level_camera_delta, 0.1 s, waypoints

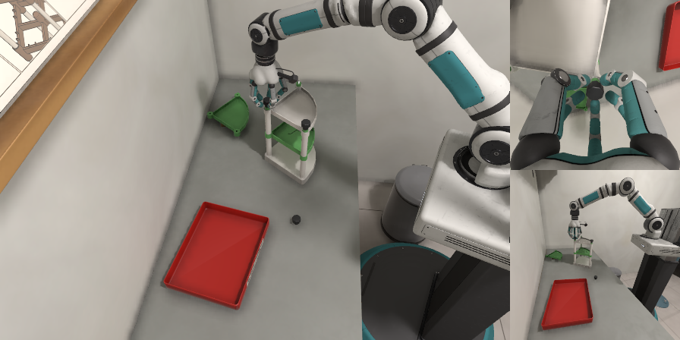R -2 814 981, 1 100 0, -100 1 -4, 36, tips 0 -26 146, 25 -8 147, 15 21 147, -15 21 146, -25 -8 146. Base. Camera 1110, -4 77 64, 100 5 0

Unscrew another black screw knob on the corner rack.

R500500500500597500499t500500500i500500500m499500499r500499500l500500500 B500500500
